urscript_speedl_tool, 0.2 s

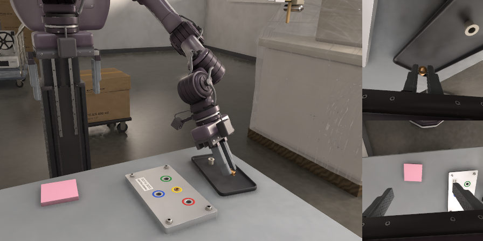R -235 191 668, 0 100 0, 87 0 49, 110. L 125 380 689, 41 87 -28, 56 0 83, 15. Camera 421, 1 35 94, 100 -3 0

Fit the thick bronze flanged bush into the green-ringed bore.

speedl(in_tool([0.002, 0.001, -0.001, 0.00, 0.00, 0.00]), a=5) # right
rq_move(0) # right
speedl(in_tool([-0.024, -0.031, -0.101, -0.16, 0.41, -0.34]), a=5) # left
rq_move(226) # left
